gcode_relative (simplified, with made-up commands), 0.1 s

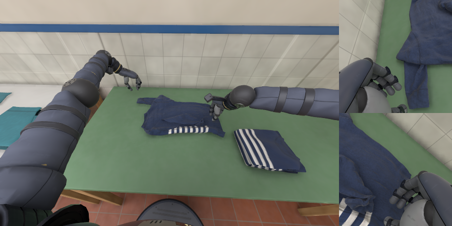R 551 -166 89, -6 3 -100, 100 7 -6, 23, tips 15 28 124, 21 66 125, 3 66 125, -13 67 122, -28 69 109. L 717 309 112, 0 -1 -100, -44 90 -1, 24, tips 15 -27 124, 21 -66 125, 4 -66 125, -13 -67 122, -27 -69 109. Head 7 46. Camera 130 10 520, 69 8 -72, 12 -99 0

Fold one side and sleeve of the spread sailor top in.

T1 G91 G1 X0.3 Y1.2 Z-1.6 A0.0 B0.4 C-4.0 S23.8
T2 G91 G1 X0.0 Y0.0 Z0.0 A0.0 B0.0 C0.0 S23.7
